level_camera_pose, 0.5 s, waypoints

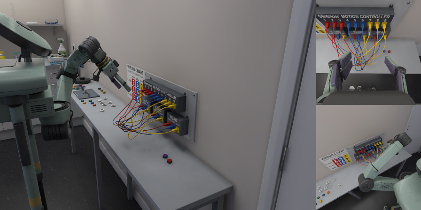R -157 329 1168, 54 79 30, 49 0 -87, 87. Base. Camera 678, 0 34 94, 100 -1 0
R461582542554579530549500413087 B500500500

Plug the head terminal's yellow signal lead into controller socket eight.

R461582542553579530549500413120
